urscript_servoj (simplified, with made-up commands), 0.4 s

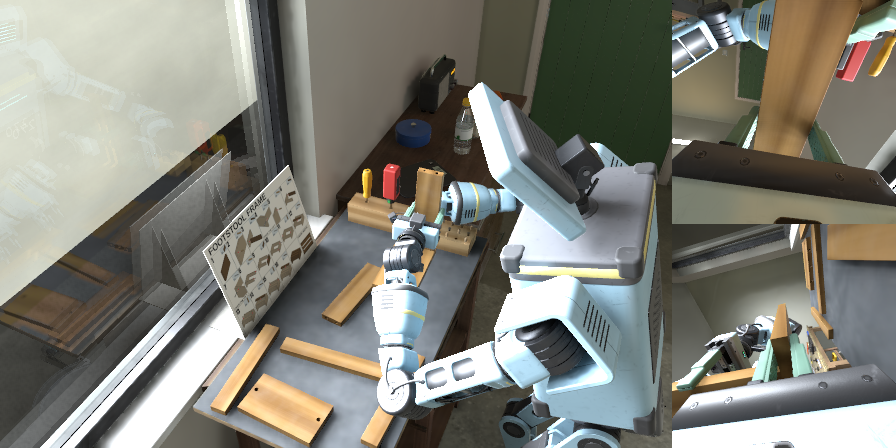R joints 50 44 -43 92 142 -61 1, 463 -120 997, -3 100 0, 1 0 -100, 18. L joints 63 17 -54 112 83 -34 154, 408 -136 1129, 5 -100 -1, 100 5 1, 64. Torso joints 472. Base. Camera 37 1062 2078, 37 -69 -62, -89 -45 -4
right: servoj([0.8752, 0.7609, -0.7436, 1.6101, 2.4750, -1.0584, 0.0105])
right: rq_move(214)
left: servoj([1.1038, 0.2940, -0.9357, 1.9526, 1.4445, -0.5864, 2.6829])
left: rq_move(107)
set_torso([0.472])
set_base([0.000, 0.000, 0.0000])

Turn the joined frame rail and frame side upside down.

right: servoj([0.9025, 0.7066, -0.6750, 1.5755, 2.4058, -1.1012, -0.2029])
right: rq_move(255)
left: servoj([1.1012, 0.3218, -0.9692, 2.0108, 1.4006, -0.5591, 2.4341])
left: rq_move(130)
set_base([0.000, 0.000, 0.0002])
